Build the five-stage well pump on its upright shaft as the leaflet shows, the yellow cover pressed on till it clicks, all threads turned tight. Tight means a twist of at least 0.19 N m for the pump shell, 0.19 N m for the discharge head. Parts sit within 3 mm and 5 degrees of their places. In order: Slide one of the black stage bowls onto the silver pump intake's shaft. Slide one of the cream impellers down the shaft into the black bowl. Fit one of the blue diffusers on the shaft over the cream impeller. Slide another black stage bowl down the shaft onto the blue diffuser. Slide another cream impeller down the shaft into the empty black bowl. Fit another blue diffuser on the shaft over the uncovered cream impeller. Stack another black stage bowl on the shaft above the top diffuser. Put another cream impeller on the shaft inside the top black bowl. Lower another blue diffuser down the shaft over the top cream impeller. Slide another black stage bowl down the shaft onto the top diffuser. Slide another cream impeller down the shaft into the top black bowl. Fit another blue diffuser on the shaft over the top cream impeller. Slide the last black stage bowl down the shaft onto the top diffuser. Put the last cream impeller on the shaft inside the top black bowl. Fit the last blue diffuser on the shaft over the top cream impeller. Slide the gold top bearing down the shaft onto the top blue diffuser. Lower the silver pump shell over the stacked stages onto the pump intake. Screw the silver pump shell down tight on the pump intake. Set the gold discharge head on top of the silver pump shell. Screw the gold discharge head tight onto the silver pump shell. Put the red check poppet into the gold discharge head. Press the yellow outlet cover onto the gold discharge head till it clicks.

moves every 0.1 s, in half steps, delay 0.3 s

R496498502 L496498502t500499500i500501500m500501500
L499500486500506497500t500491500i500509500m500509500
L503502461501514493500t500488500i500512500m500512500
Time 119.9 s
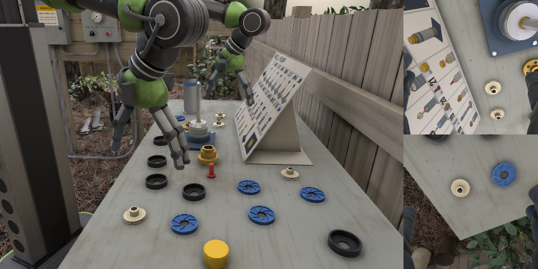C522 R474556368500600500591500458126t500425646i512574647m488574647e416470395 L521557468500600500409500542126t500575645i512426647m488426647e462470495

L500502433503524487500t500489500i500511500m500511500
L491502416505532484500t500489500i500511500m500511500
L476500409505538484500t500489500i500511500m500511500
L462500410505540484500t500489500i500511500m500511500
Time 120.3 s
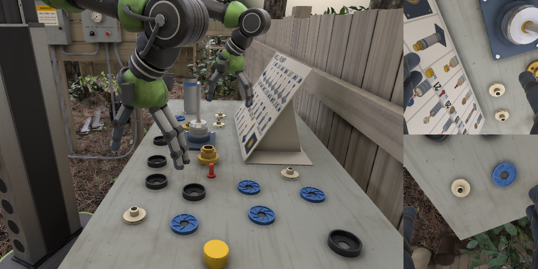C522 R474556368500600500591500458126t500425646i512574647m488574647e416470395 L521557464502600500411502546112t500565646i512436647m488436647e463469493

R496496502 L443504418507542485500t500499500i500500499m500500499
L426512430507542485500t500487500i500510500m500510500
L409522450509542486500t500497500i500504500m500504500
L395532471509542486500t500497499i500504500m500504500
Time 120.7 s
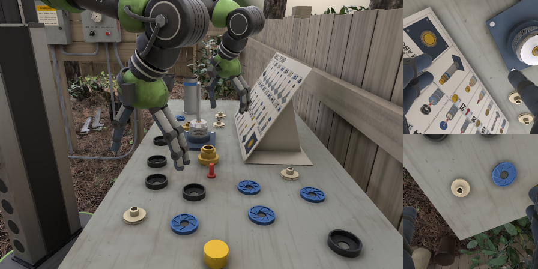C522 R474557368500600500591500458126t500425646i512574647m488574647e416470395 L518558448512599502425508565087t500553646i512449647m488449647e460466483

L386540498510540488500t500487498i500511499m500511499
L383544521509540486500t500500499i500500499m500500499
L385542543509538486500t500503500i500498500m500498500
L388540562507538488500
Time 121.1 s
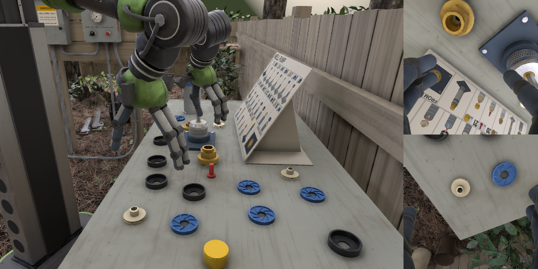C522 R474556368500600500591500458126t500425646i512574647m488574647e416470395 L502562439521598503445509583077t500547646i512453647m488453647e445476481

L396538575507538488500
L404536584506536487500
L417536580504532488500
L435538568502524491500
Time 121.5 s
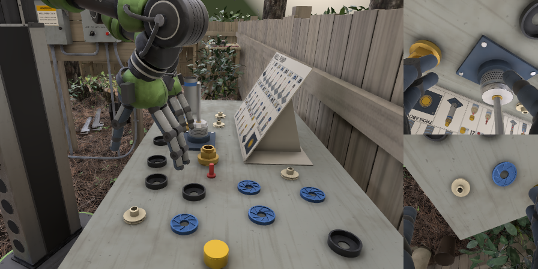C522 R474556368500600500591500458126t500425646i512574647m488574647e416470395 L483570447529596502466508594077t500547645i512454646m488454646e425490494

L458530546502516494500
L480518525
hold
hold
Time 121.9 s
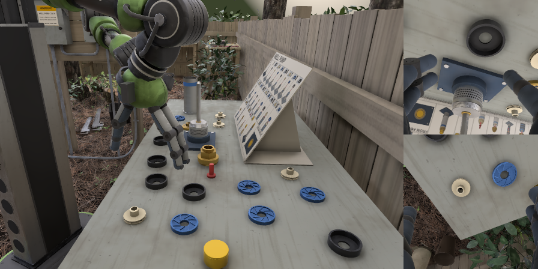C522 R474556368500600500591500458126t500425646i512574647m488574647e416470395 L469576460536593499484507598077t500548645i512454647m488454647e409496512

hold
hold
hold
hold
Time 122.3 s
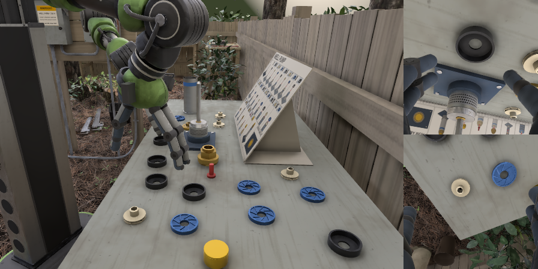C522 R474556368500600500591500458126t500425646i512574647m488574647e417470395 L468578461537593499487507599077t500548645i512454647m488454647e407497515

L497498503
hold
L496498502
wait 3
L502518501t500495500i500504500m500504500
L502538501t500496500i500503500m500503500
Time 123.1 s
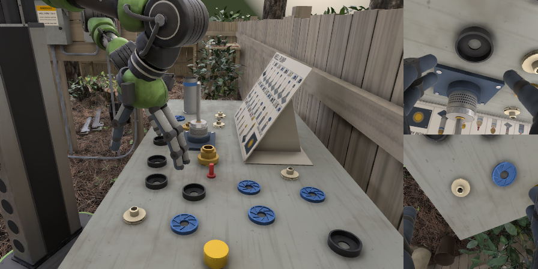C522 R474556368500600500591500458126t500425646i512574647m488574647e416470395 L467578461536593499487507599077t500548645i512454647m488454647e407497515

L502548501i500503500m500503500
L502544501498502499500t500496500i500503500m500503500
L500532500t500492500i500506500m500506500
L499522502t500499500i500501500m500501500
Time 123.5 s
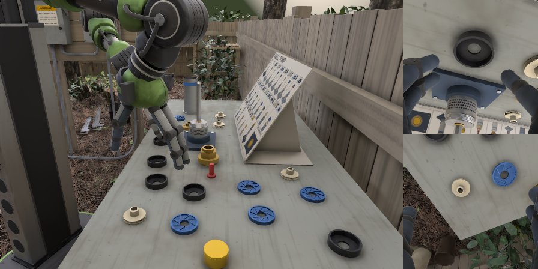C522 R474556368500600500591500458126t500425646i512574647m488574647e416470395 L468582461536593499486507599071t500544645i512456647m488456647e408497514

L499512502t500502500
hold
L499500502
Lt500502500
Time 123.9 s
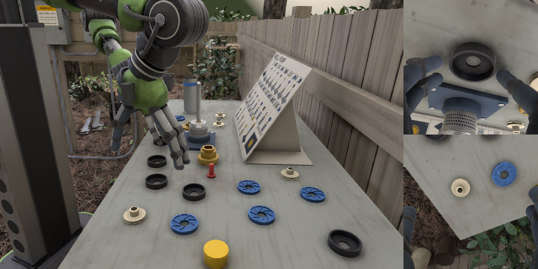C522 R474556368500600500591500458126t500425646i512574647m488574647e416470395 L468587461537593498487507599064t500540645i512459647m488459647e409497512

hold
Lt500500501i500507500
Lt500493500i500506500
Lt500490499i500506500
Lt500491499i500505500
Li500505501
Li500505500
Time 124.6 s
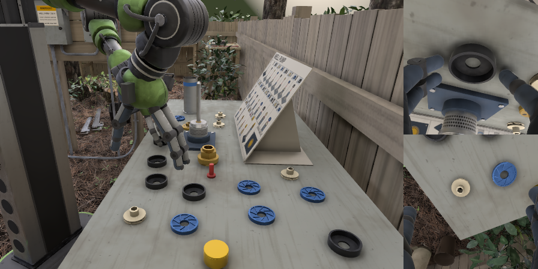C522 R474556368500600500591500458126t500425646i512574647m488574647e416470395 L468588461537593498487507599064t500542646i512462647m488458647e409496512

Lt500498500i500505500
Lt500496500i500506500
Lt500495500
hold
hold
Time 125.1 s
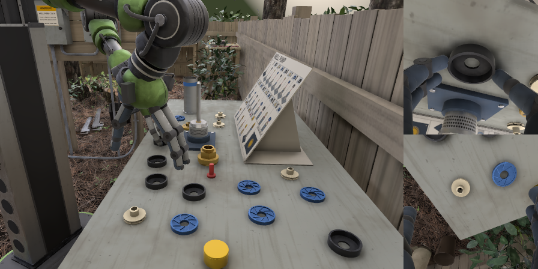C522 R474556368500600500591500458126t500425646i512574647m488574647e416470395 L468588461537593498487507599054t500534645i512467647m488458647e409496512

L499484502
L497468500
L492446501500504500500
L482430501500508500500
L464412499500518500500
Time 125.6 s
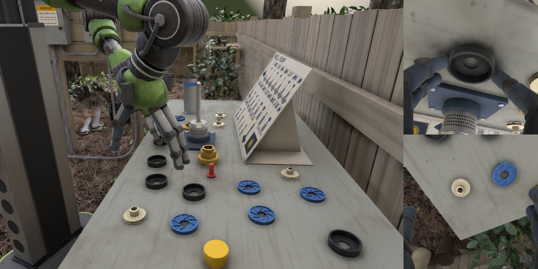C522 R474556368500600500591500458126t500425646i512574647m488574647e416470395 L468587461537593498487507599053t500532645i512467648m488458647e409497512

L456400498498528499500
L468390495498534499500
L495386493498534499500
L535390492500528500500
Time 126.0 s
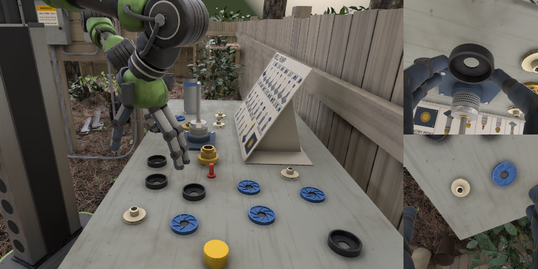C522 R474556368500600500591500458126t500425646i512574647m488574647e416470395 L464574461536593495494507600053t500532645i512467648m488458647e405497518

L565400493500520500500
L586410495500514500500
L597418498501512498500
L603424503501514498500
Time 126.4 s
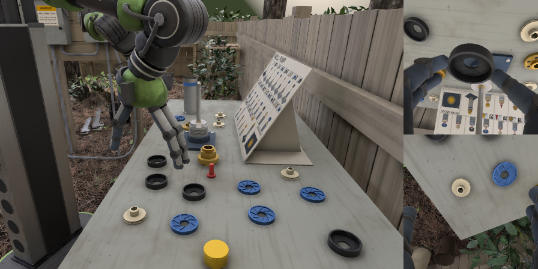C522 R474556368500600500591500458126t500425646i512574647m488574647e416470395 L465555460535593487513508599053t500532645i512467648m488458647e401497525

L606430506501516498500
L605438510500520497500
L599450511500524497500
L584470514500526497500
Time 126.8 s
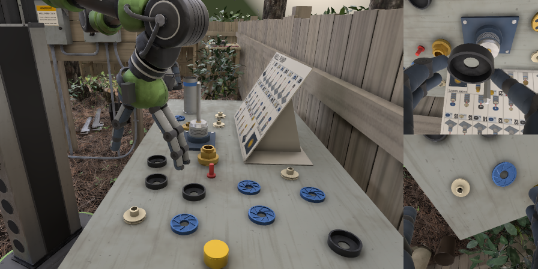C522 R474556368500600500591500458126t500425646i512574647m488574647e416470395 L482541459533593485522508597053t500532645i512467648m488458647e405497519

L564488513498524499500
L538500510500516500500
L516500505
hold
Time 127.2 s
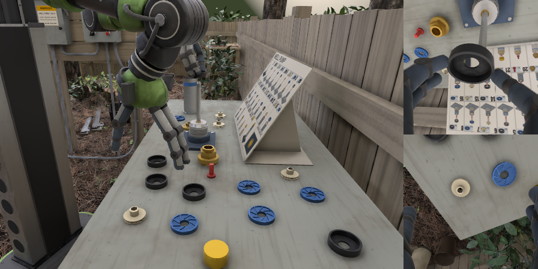C522 R474556368500600500591500458126t500425646i512574647m488574647e416470395 L499533461531593480535508593053t500532645i512467648m488458647e412496514

L497498500500500497500
hold
hold
L488504506500500500500
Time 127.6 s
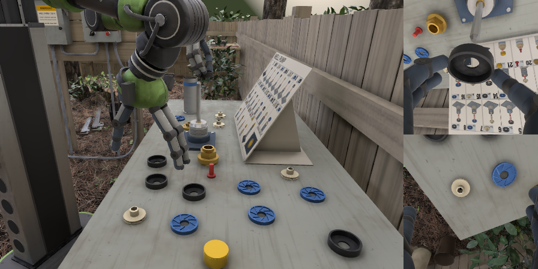C522 R474556368500600500591500458126t500425646i512574647m488574647e416470395 L502533462530593478540509591053t500532645i512467648m488458647e414496513

L478510511499500502500
L474512513
L478512511499500502500
L485514506
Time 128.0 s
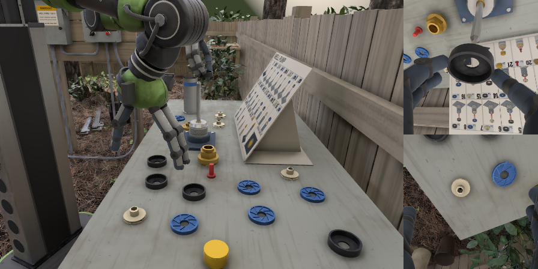C522 R474556368500600500591500458126t500425646i512574647m488574647e416470395 L501534462530593478540508591053t500532645i512467648m488458647e413496513

L492516504
L496530502
L499544502
L499566502
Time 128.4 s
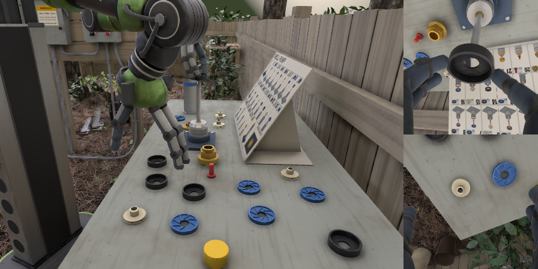C522 R474556368500600500591500458126t500425646i512574647m488574647e416470395 L498536463530593478540509591053t500532645i512467648m488458647e410497516

L499584502
L496594502
L496598502
L497598500
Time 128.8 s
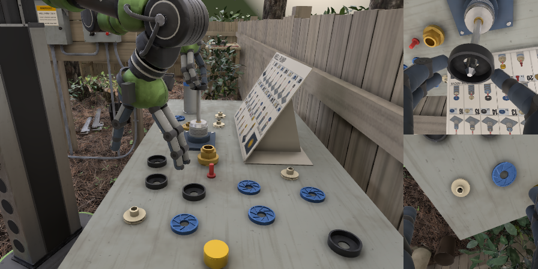C522 R474556368500600500591500458126t500425646i512574647m488574647e416470395 L498545463529593478540509591053t500532645i512467648m488458647e410497517

L499592502
L499570502
L499546502
hold
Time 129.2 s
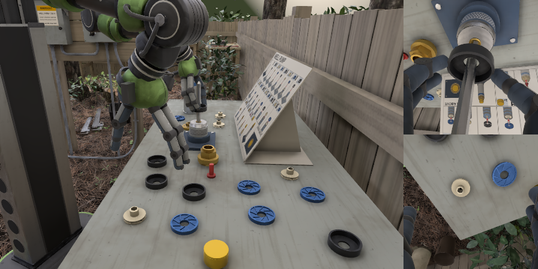C522 R474556368500600500591500458126t500425646i512574647m488574647e416470395 L498562463529593478540509591053t500532645i512467648m488458647e410497516

hold
hold
Lt500497500i500504500
L499500502t500499500i500502500
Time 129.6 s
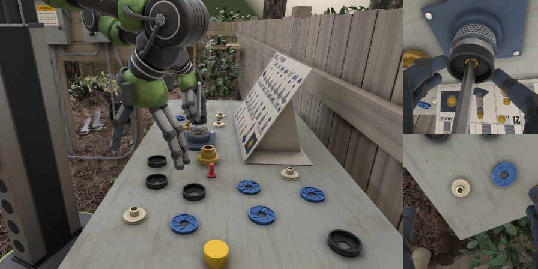C522 R474556368500600500591500458126t500425646i512574647m488574647e416470395 L498570463530593478540509591053t500532645i512467648m488458647e411497515

Lt500501500i500499500m500499500
Lt500502500i500498500m500497500
Lt500504500i500497500m500496500
Lt500505500i500496500m500495500
Lt500514500i500487499m500489500
Lt500521500i500480499m500482500
Lt500525500i500478499m500476500
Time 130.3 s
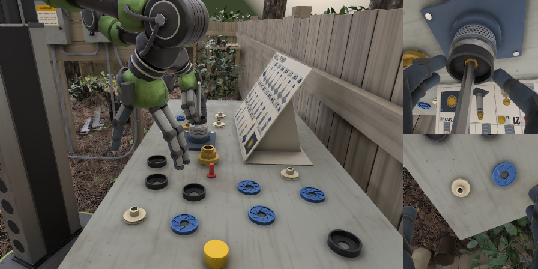C522 R474556368500600500591500458126t500425646i512574647m488574647e416470395 L498571463529593478540509591058t500535645i512464648m488455647e411497515

Lt500526500i500475499m500481500
Lt500519500i500484500
Li500492500m500496500
Lt500504500i500495500m500499500
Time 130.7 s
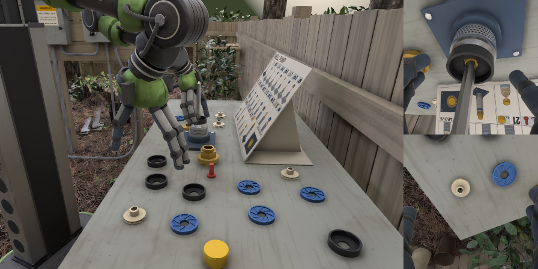C522 R474556368500600500591500458126t500425646i512574647m488574647e416470395 L498570463529593478540509591105t500559646i512442648m488433647e411497515

L497498500t500496500i500503500m500504500
L497490500t500489500i500510500m500512500
L499478502i500510499
L498456506500502500500t500490499i500509499m500510499
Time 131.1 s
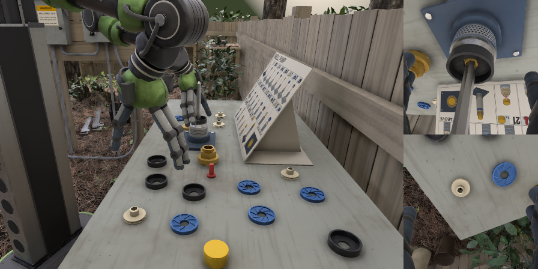C522 R474556368500600500591500458126t500425646i512574647m488574647e416470395 L498570463529593478540509591126t500574646i512429647m488426647e411497515

L496442515502506501500t500490499i500509499m500510499
L489450545505516507500t500490500i500511500m500511500
L484470580508528512500t500489500i500511500m500512500
L491494606513536516500t500488500i500512500m500512500
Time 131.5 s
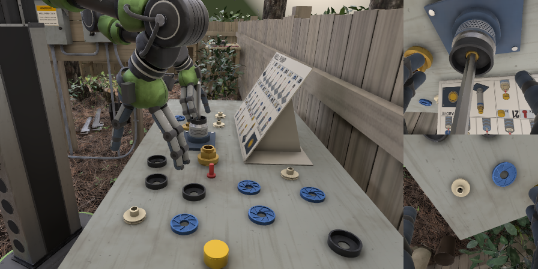C522 R474556368500600500591500458126t500425646i512574647m488574647e416470395 L498566464529593477541509591103t500561646i512441647m488440647e410497516

L505510617516538515500t500489500i500510500m500511500
L527520619516536513500t500498500i500502500m500502500
L544524618517534511500t500494500i500505500m500506500
L557524613517530508500t500498500i500501500m500501500
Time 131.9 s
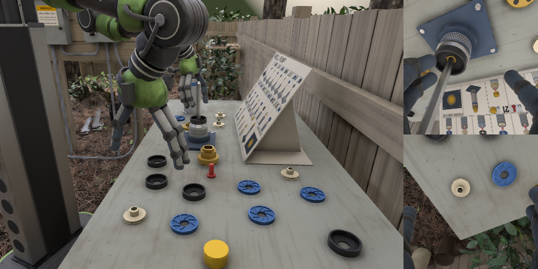C522 R474556368500600500591500458126t500425646i512574647m488574647e416470395 L496561477519596478555508583075t500547646i512455647m488455647e405497521

L564524611517528508500t500494500i500505500m500505500
L567524611517526508500t500499500i500501500m500501500
L564526611518526507500
L559528612516526505500t500502500m500499500
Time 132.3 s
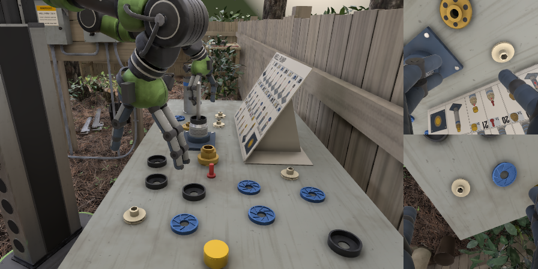C522 R474556368500600500591500458126t500425646i512574647m488574647e416470395 L504566497508598485570506571066t500542646i512459647m488459647e405497522

L550532610517526504500t500501500
L537538594516522503500
L523540573512516502500
L512530543507510501500
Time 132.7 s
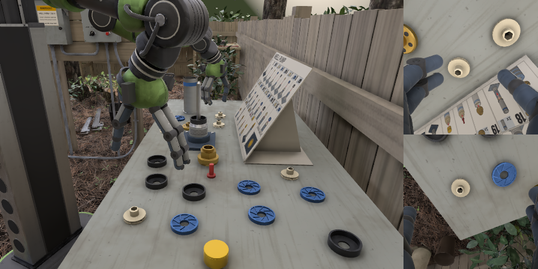C522 R474556368500600500591500458126t500425646i512574647m488574647e416470395 L515571517501600493580503559064t500541646i512460647m488460647e415497521

hold
hold
hold
hold
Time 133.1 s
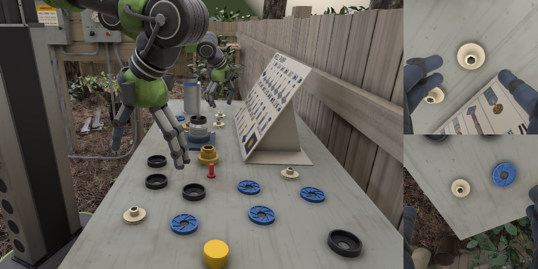C522 R474556368500600500591500458126t500425646i512574647m488574647e416470395 L519577529499600499585501552064t500541646i512460647m488460647e422495522

hold
hold
hold
L498498499
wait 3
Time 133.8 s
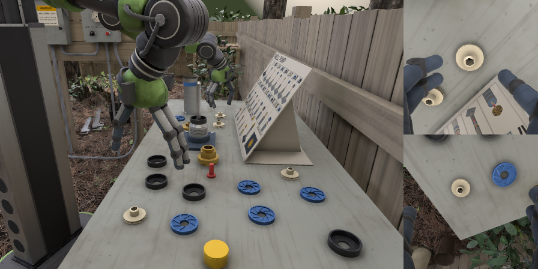C522 R474556368500600500591500458126t500425646i512574647m488574647e416470395 L520577529500600500586500551064t500541646i512460647m488460647e422495522

L497506500t500496500i500504500m500504500
L497514500t500495500i500505500m500505500
L497518500t500495500i500505500m500505500
L499518502t500495500i500505500m500505500
L497518500t500495500i500505500m500505500
L499516502t500495500i500505500m500505500
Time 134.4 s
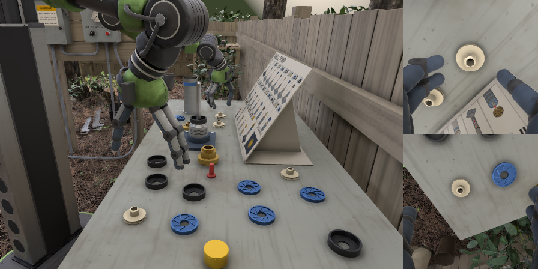C522 R474556368500600500591500458126t500425646i512574647m488574647e416470395 L519578529499600500586501551059t500538646i512463647m488462647e422495522

L497514500t500494500i500505500m500505500
L497514500t500494500i500505500m500505500
L497514500t500494500i500506500m500505500
L498512499t500494500i500506500m500505500
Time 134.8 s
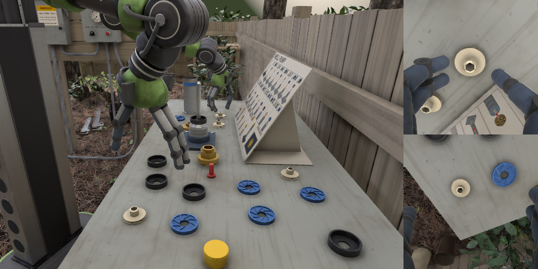C522 R474556368500600500591500458126t500425646i512574647m488574647e416470395 L519581529500600500586501551049t500533646i512467647m488467647e423495522

L500510500t500494500i500506500m500505500
L497508500t500494500i500506500m500505500
L497506500t500494500i500506500m500505500
L497504500t500494500i500506500m500505500
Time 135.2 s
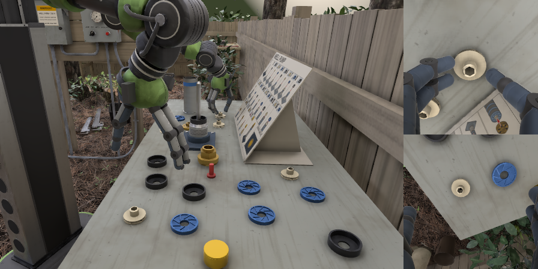C522 R474556368500600500591500458126t500425646i512574647m488574647e416470395 L520584529500600500586500551034t500525646i512475647m488474647e425495522

L497504500t500494500i500506500m500505500
L500502500501500498500t500494500i500506500m500505500
Lt500494500i500506500m500505500
Lt500494500i500506500m500505500
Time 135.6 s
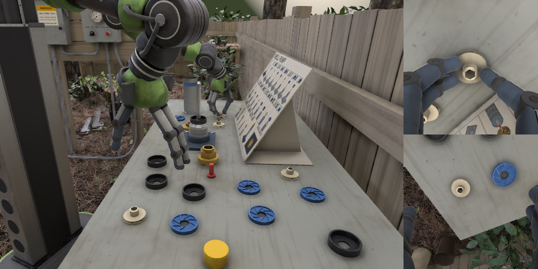C522 R474556368500600500591500458126t500425646i512574647m488574647e416470395 L519586529499600500586501551022t500519646i512481647m488479647e425495522

Lt500499500i500501500m500502500
L497500500t500495498i500505498m500504499
Lt500490495i500508496m500507497
Lt500487493i500510495m500509496
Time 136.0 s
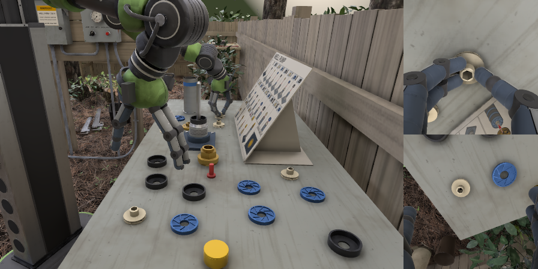C522 R474556368500600500591500458126t500425646i512574647m488574647e416470395 L520586529500600500586500551010t500512647i512487648m488484647e426495522

Lt500488494m500509496
L497496500t500488495i500510496m500510496
L497482500
L497464500
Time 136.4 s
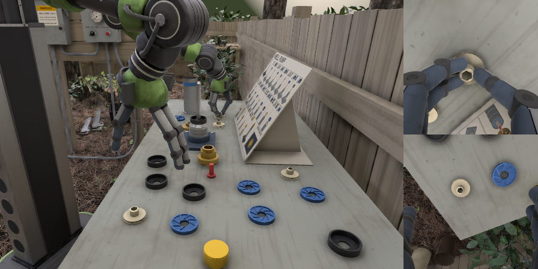C522 R474556368500600500591500458126t500425646i512574647m488574647e416470395 L520587529500600500586500551007t500511645i512488647m488485647e425495522

L500442497
L501426493
L507406482500502500500
L513392472
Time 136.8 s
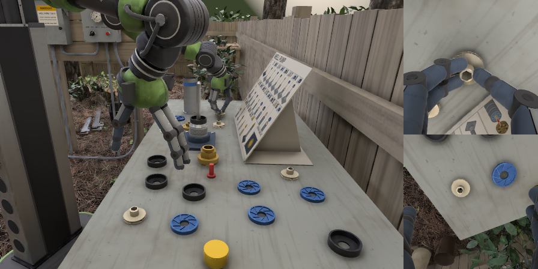C522 R474556368500600500591500458126t500425646i512574647m488574647e416470395 L520583529500600500586500552007t500511645i512488646m488485646e424495522

L517392450499504502500
L522402428499506502500
L519420407499508502500
L510438392
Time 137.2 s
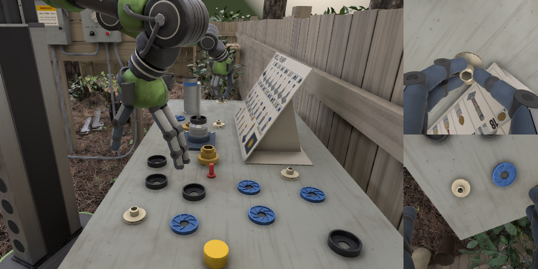C522 R474556368500600500591500458126t500425646i512574647m488574647e416470395 L521567526500600500586499551007t500510645i512488646m488485646e421496522

L489450386500506500500
L469454385
L447454393
L435452399
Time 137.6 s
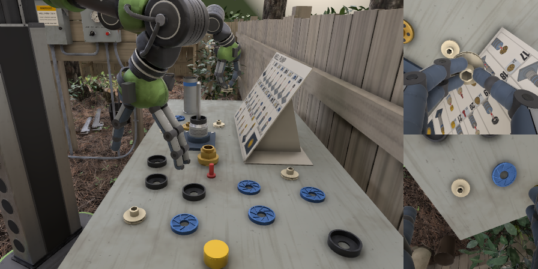C522 R474556368500600500591500458126t500425646i512574647m488574647e416470395 L524553509500600500588500547007t500511645i512488646m488485646e423495519

L429448407
L429444407
L433444407
L440444403
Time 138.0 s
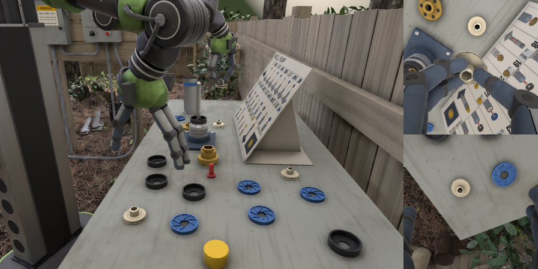C522 R474556368500600500591500458126t500425646i512574647m488574647e416470395 L516545490500600501589499546007t500510645i512488646m488485646e421495516

L450450400
L461458402499502502500
L475476413500504500500
L487490430
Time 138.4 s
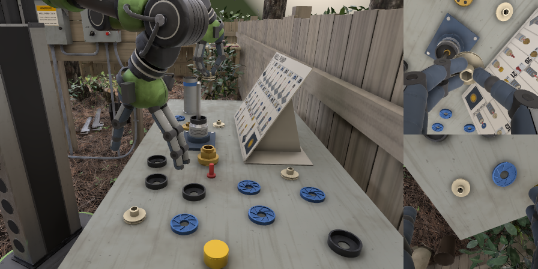C522 R474556368500600500591500458126t500425646i512574647m488574647e416470395 L505536474500600500589499546007t500510645i512488646m488485646e418496513

L493498458
hold
L498498499499500502500
hold
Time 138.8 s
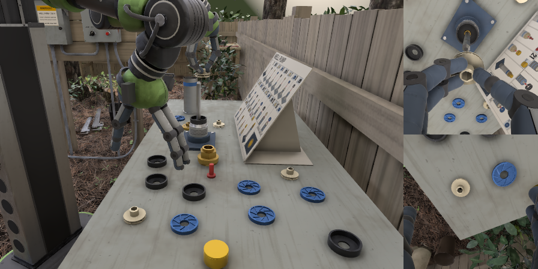C522 R474556368500600500591500458126t500425646i512574647m488574647e416470395 L501532459501600501589499545007t500510645i512488646m488485646e420494507

hold
L499500502
hold
L495502509
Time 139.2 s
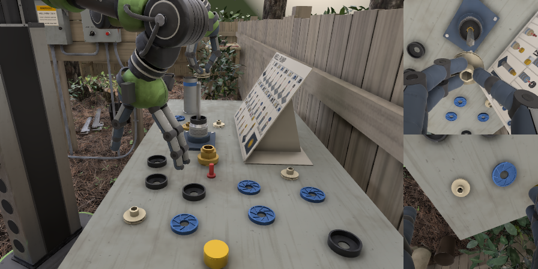C522 R474556368500600500591500458126t500425646i512574647m488574647e416470395 L501532458500600500590500545007t500511645i512488646m488485646e421494506

L488506524
L484512536497500500500
L483514537
L487516528
L493516515
L498518506
